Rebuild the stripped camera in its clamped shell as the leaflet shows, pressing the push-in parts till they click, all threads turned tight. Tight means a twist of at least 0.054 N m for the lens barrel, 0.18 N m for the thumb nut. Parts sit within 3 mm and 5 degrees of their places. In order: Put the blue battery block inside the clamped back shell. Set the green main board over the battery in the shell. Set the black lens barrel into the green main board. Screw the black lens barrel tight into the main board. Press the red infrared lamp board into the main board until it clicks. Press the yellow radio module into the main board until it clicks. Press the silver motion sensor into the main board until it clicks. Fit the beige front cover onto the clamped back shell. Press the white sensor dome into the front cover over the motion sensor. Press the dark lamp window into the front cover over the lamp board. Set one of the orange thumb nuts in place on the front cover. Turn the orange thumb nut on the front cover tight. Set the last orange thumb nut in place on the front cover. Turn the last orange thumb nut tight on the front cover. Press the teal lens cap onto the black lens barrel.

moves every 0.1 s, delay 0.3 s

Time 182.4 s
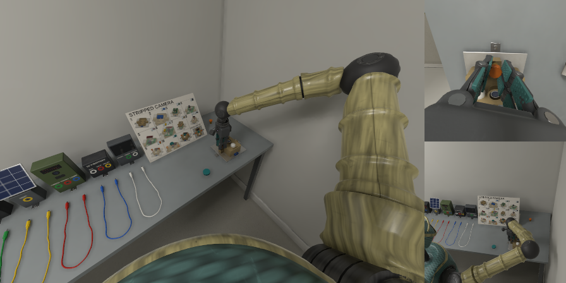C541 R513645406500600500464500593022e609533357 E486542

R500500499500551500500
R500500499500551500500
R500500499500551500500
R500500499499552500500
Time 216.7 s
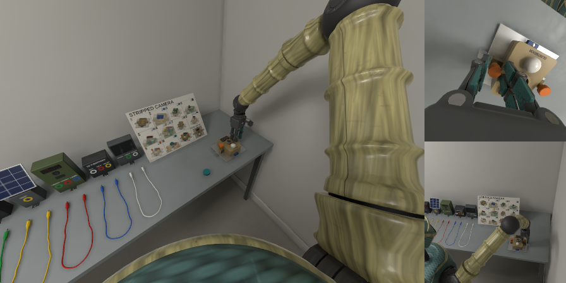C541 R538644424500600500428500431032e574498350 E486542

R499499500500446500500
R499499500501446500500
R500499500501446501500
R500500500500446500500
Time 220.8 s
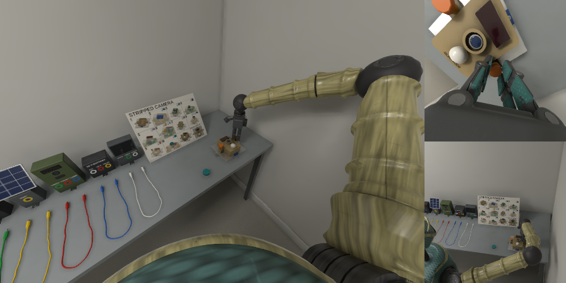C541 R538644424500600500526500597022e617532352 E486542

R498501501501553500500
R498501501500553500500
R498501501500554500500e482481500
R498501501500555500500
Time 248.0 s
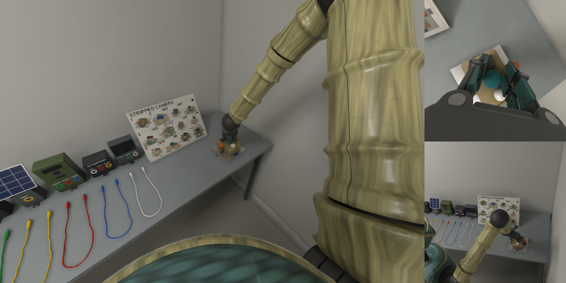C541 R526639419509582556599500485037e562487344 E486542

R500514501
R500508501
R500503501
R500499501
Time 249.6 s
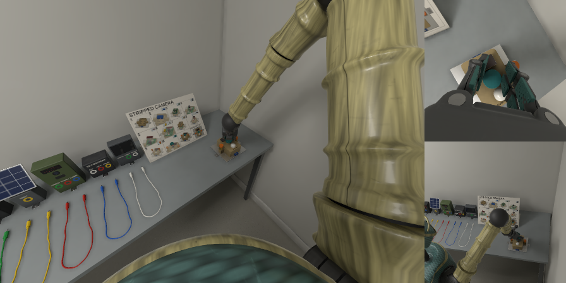C541 R526639418508583555599500485038e560486342 E486542

R499498499
R499494499
R500487498
R499476493
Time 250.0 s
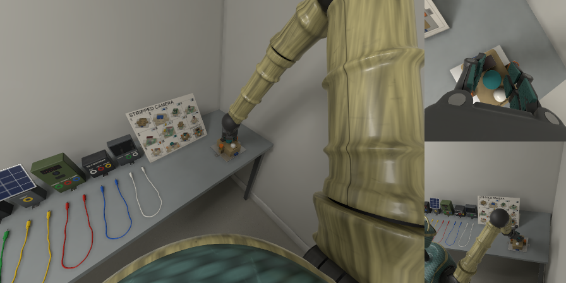C541 R526639418508583556599500485049e561486342 E486542

R498468486e489473470
R497467476
R496470470
R497476472
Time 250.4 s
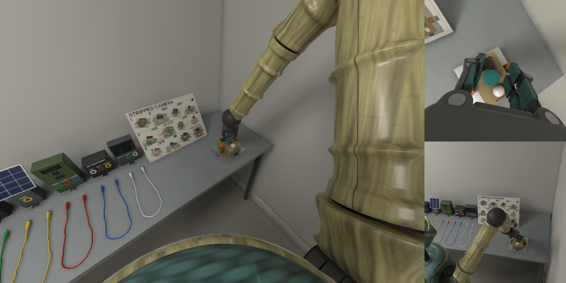C541 R525631416508583556599500485049e560481337 E486542

R498481477
R498487484
R498492491
R499497496
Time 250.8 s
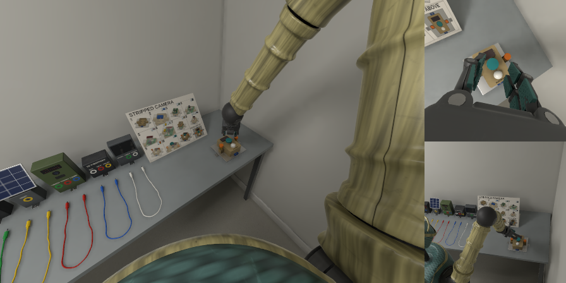C541 R524618405508582556599500485049e558469322 E486542

hold
hold
hold
hold
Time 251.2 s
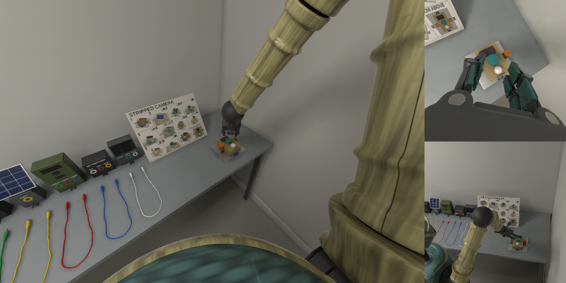C541 R524615401508583556599500485049e557466317 E486542

hold
hold
hold
hold
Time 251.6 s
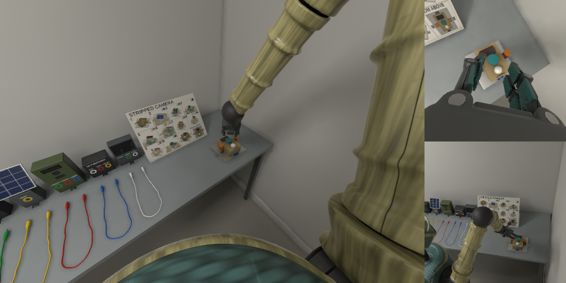C541 R524615401508583556599500485049e557466317 E486542

hold
hold
hold
hold
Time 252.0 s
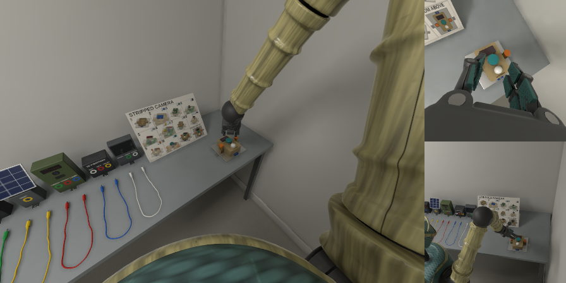C541 R524615401508583556599500485049e557466317 E486542

done
